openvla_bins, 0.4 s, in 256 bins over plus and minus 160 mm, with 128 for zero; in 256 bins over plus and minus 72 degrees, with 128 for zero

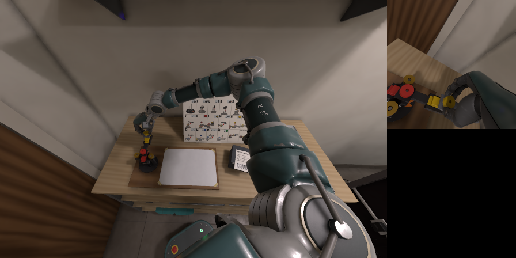R -241 17 660, 0 64 77, -98 -16 14, 19, tips 15 31 124, 25 63 125, 7 65 126, -10 42 56, -22 42 51. Base. Head -29 50. Camera 694, 0 -64 -77

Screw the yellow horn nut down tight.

128 127 127 128 109 106 67 129 124 128 128 132 128 128 132 128 128 128 128 128 128 128 128 128 128 128 128
